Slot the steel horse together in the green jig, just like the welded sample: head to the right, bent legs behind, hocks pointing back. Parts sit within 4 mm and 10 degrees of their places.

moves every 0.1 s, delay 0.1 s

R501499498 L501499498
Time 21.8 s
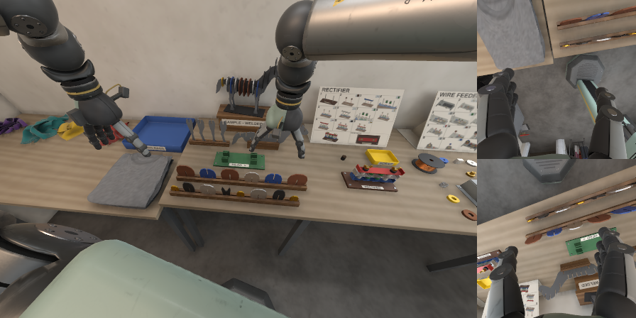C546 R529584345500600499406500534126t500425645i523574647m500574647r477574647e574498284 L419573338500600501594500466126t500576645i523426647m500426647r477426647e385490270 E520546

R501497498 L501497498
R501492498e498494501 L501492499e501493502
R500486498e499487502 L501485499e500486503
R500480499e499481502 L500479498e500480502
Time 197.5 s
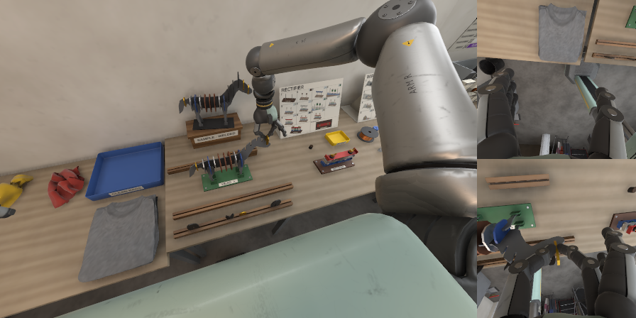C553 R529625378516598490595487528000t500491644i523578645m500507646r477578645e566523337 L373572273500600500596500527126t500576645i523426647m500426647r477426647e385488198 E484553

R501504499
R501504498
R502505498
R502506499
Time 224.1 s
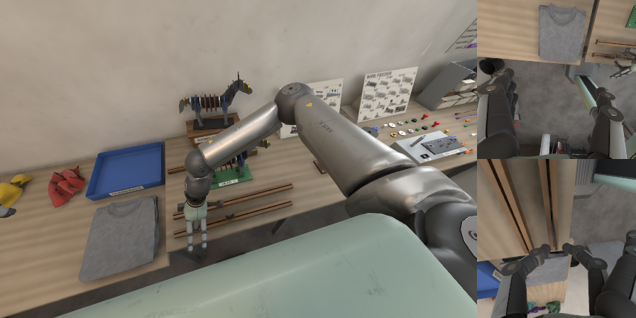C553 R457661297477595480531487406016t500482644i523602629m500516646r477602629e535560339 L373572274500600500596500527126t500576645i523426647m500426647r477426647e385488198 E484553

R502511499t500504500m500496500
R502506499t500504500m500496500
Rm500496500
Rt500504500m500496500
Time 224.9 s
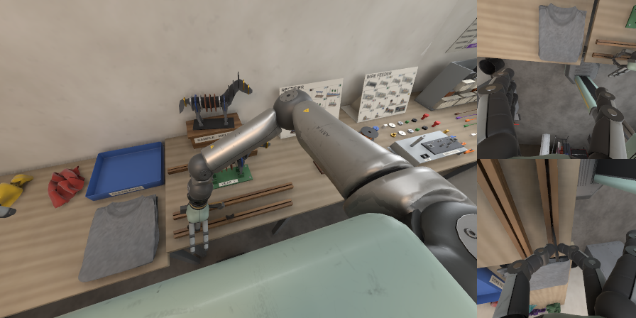C553 R457665296477595479531487406002t500489645i523602629m500509647r477602629e535563339 L373572274500600500596500527126t500576645i523426647m500426647r477426647e385488198 E484553

Rt500510495i500495504m500484491r500496504
Rt500514493i500494505m500480488r500493506
Ri500494505m500481490r500493506
Ri500494505r500493505
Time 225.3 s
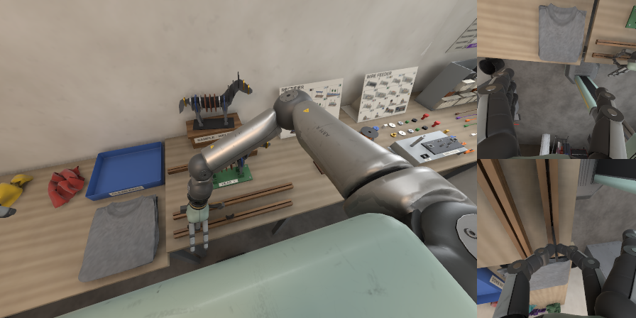C553 R457665296477595479530487406000t500490644i523598633m500506645r477598633e535563339 L373572274500600500596500527126t500576645i523426647m500426647r477426647e385488198 E484553

R501496499i500493505r500493505
R500493499i500493504
R500489500i500493504r500494504
R502485501500501500500i500493504r500495503
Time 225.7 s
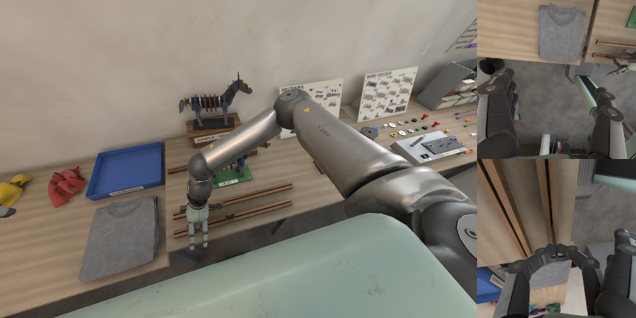C553 R457664296477595479530487406000t500490644i523589639m500506645r477590639e535561339 L373572273500600500596500527126t500576645i523426647m500426647r477426647e385488198 E484553

R510477509500507500500i500493504
R518470518500514500500i500493504r500497502
R527464529500521501500i500494503r500497502e542475508
R533463535500525501500
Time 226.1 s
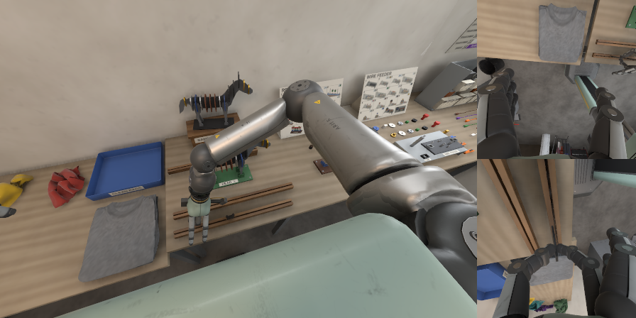C553 R462653302474595483517487402000t500490644i523582643m500506645r477586642e547554342 L373572274500600500596500527126t500576645i523426647m500426647r477426647e385488198 E484553

R535462539500527501500i500497501r500499500
R535463539500528501500
R536463539500528501500
R535465538500527501500r500498501
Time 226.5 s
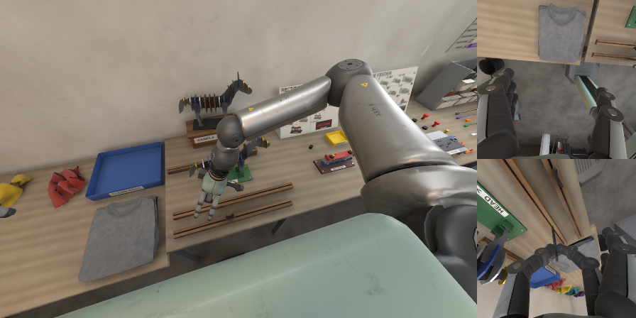C553 R476637319468595495476487404000t500490644i523578645m500506645r477583643e570544341 L373572273500600500596500527126t500576645i523426647m500426647r477426647e385488198 E484553

R535465539500527501500r500496502
R535464540500528501500e539480486
R535465539500527500500e533478485
R535465540500527500500
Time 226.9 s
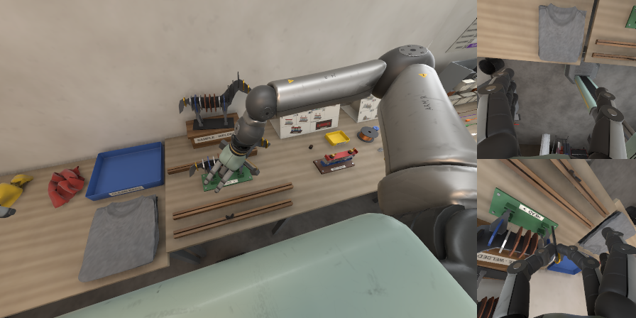C553 R489624335467594507444486419000t500490644i523578645m500506645r477581644e584538337 L373572273500600501596500527126t500576645i523426647m500426647r477426647e385488198 E484553

R535465540501528500500
R535467540501528501500
R533471538501526501500
R531476535501522500500
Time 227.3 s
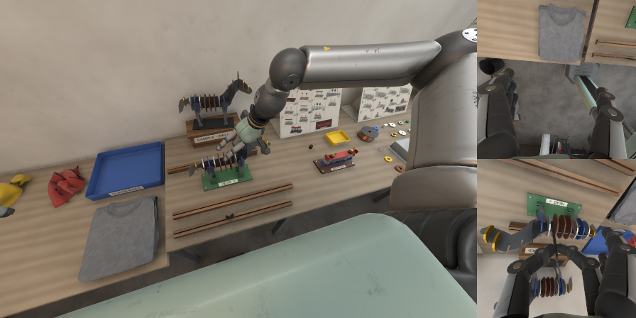C553 R505608355473594521413485452000t500490644i523578645m500506645r477580644e598530329 L373571273500600500596500527126t500576645i523426647m500426647r477426647e385488198 E484553

R522487525501515499500e507492495
R513498514500507499500
R506501506
R502500501501501500500
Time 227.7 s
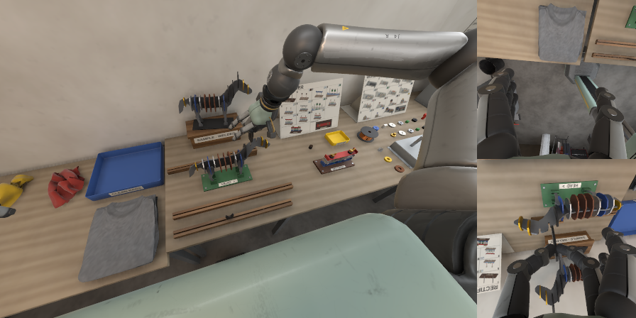C553 R514604365478594526406486469000t500490644i523578645m500506645r477580645e600529327 L373572273500600500596500527126t500576645i523426647m500426647r477426647e384488198 E484553

hold
hold
hold
R500500499500500499500
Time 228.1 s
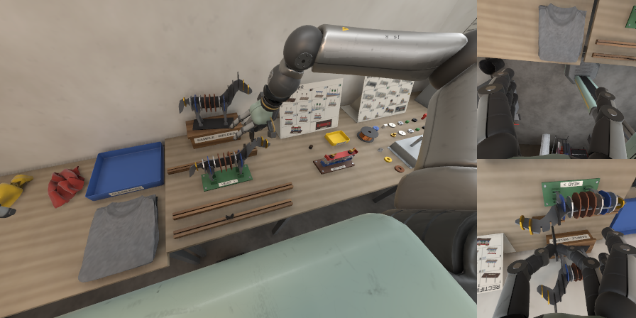C553 R514604365478594527406486470000t500490644i523578645m500506645r477580645e600529327 L373572273500600500596500527126t500576645i523426647m500426647r477426647e385488198 E484553

R499501500
R499502500500500499500
R500502500500500499500
R501503499
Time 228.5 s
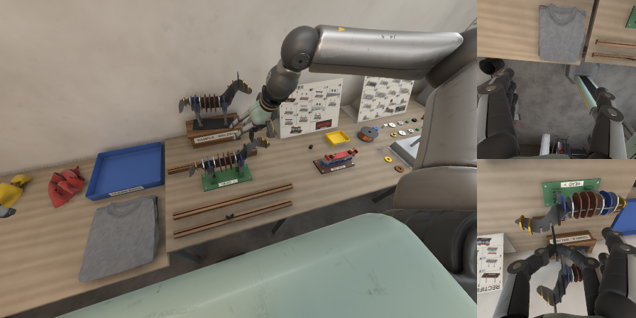C553 R513605366479594527406487470000t500490644i523578645m500506645r477580645e599529328 L373572273500600500596500527126t500576645i523426647m500426647r477426647e385488198 E484553

R501504498
R501505498
R501505499
R501505499
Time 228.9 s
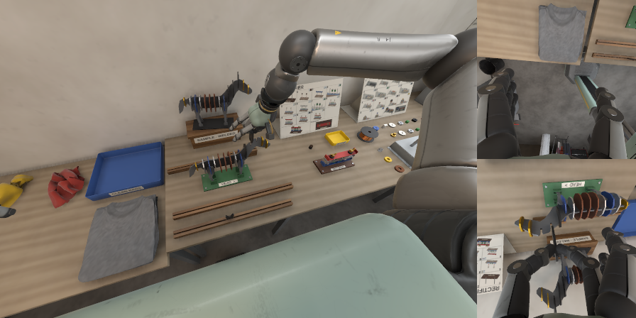C553 R513607366480594527405488470000t500490644i523578645m500506645r477580645e598530328 L373572273500600500596500527126t500576645i523426647m500426647r477426647e385488198 E484553

R501505499
R501505499500500500500
R501504499
R500504499
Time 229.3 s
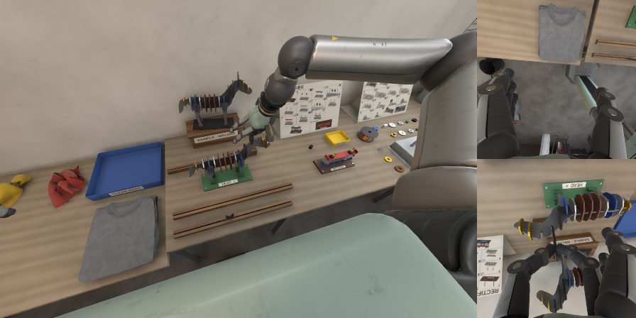C553 R513610366480594526405488470000t500490644i523578645m500506645r477580645e598531329 L373572273500600500596500527126t500576645i523426647m500426647r477426647e385488198 E484553

R500505498
R501505498
R501505499
R501504499
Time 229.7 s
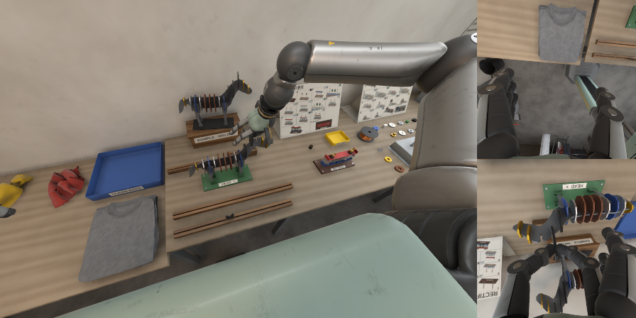C553 R513612365480594526405488470000t500490644i523578645m500506645r477580645e598533329 L373572273500600500596500527126t500576645i523426647m500426647r477426647e385488198 E484553

R501504499
R501505499
R501505499
R501505499
